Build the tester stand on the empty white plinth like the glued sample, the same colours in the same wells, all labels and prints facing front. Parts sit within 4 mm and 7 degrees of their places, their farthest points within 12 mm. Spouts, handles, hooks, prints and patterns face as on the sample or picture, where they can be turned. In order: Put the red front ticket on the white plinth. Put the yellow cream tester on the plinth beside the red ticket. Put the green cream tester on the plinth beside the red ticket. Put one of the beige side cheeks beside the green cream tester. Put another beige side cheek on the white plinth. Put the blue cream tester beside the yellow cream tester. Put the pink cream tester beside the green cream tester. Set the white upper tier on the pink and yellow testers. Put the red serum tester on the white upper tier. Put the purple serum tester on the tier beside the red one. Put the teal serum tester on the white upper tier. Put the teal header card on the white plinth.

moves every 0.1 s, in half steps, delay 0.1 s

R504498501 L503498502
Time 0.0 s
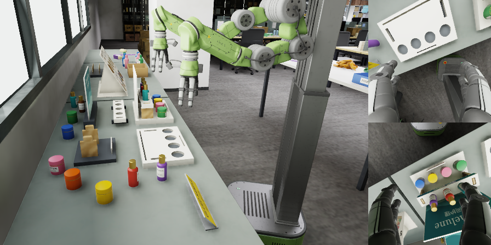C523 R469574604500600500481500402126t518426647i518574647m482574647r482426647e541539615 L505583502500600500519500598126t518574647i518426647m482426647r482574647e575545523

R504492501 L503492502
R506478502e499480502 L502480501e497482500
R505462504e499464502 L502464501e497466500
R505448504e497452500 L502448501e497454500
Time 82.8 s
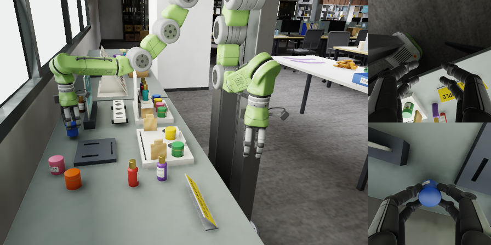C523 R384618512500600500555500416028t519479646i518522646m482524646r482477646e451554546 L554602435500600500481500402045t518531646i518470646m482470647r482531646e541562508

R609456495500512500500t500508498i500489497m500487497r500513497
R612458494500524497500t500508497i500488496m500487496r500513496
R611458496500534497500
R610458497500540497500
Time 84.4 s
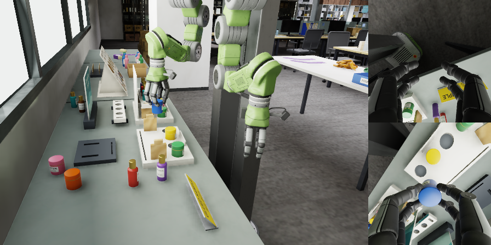C523 R477596521499600499442499419027t519480646i518522646m482523646r482478646e507551590 L554602435500600500481500402045t518531646i518470646m482470647r482531646e542563507

R544586515501514498500e496536542 Le500490503
R522574507
R510554503
R503532500
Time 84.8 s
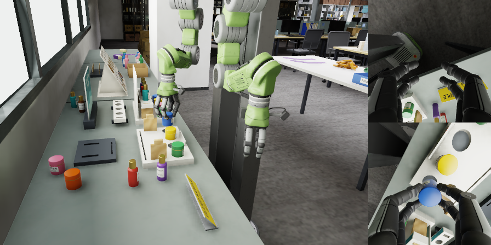C523 R483610523499600500437500423027t519480646i518522646m482523646r482478646e506556595 L554602435500600500481500402045t518531646i518470646m482470647r482531646e542561508

R500520500
R502510501
R502506501
hold
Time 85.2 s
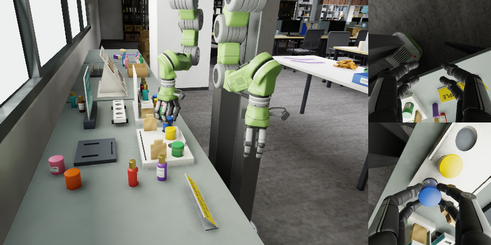C523 R483615523500600500437500423027t519480646i518522646m482523646r482478646e506557596 L554602435500600500481500402045t518531646i518470646m482470647r482531646e542561508

R500500500
hold
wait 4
R497500500
hold
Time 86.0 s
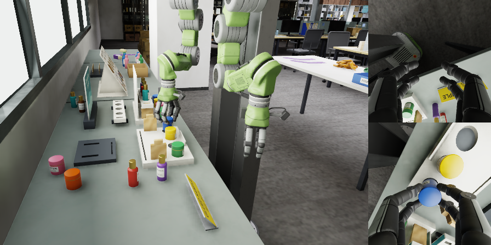C523 R483615523500600500437500423027t519480646i518522646m482523646r482478646e506557596 L554602435500600500481500402045t518531646i518470646m482470647r482531646e542561508

hold
hold
R501502498499502502500
R501508498499504502500
R501512498
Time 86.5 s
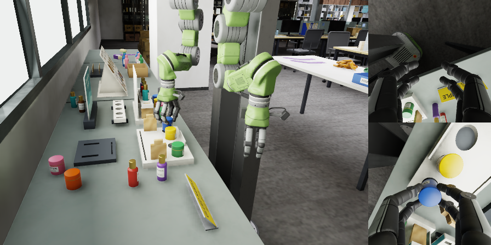C523 R483615523499600500436499423027t519480646i518522646m482523646r482478646e507557596 L554602435500600500481500402045t518531646i518470646m482470647r482531646e542561508

R500514500
R500514500
R502514501
hold
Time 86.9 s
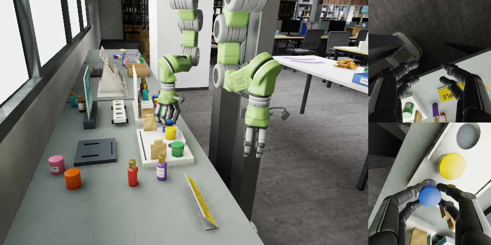C523 R483618523499600499435499424027t519480646i518522646m482523646r482478646e506558596 L554602435500600500481500402045t518531646i518470646m482470647r482531646e542561508

hold
R500500500
hold
Rt499506498i500491497m500490497r500510497
Rt500502499i500497499m500497499r500503499
Rt500499500i500501500m500501500r500499500
Rt500499500i500501500m500501500r500499500
Rt500498500i500502500m500502500r500498500
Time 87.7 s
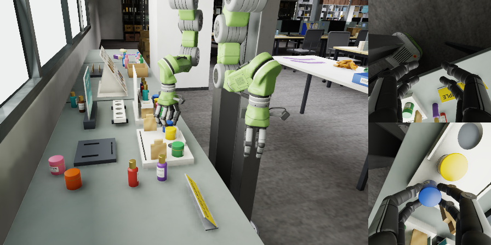C523 R483619523499600499435499424030t519478646i518524646m482525646r482476646e506558596 L554602435500600500481500402045t518531646i518470646m482470647r482531646e542561508

Rt500498500i500502500m500502500r500498500
Rt500496500i500504500m500504500r500496500
Ri500504500r500497500
Rt500497500i500502500m500501500
R500500500t500498500
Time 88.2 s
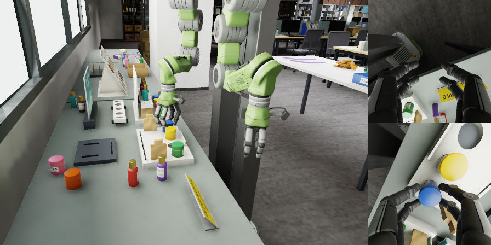C523 R483619523499600499435499424037t519474646i518527646m482528646r482473646e506558597 L554602435500600500481500402045t518531646i518470646m482470647r482531646e542561508

hold
Rt499499500i500501500
R500500500
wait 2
R500496500e502498501 L500494500e500496500
R500482500e502484501 L500482500e500484500
R500468500e500472500 L500468500e501472498
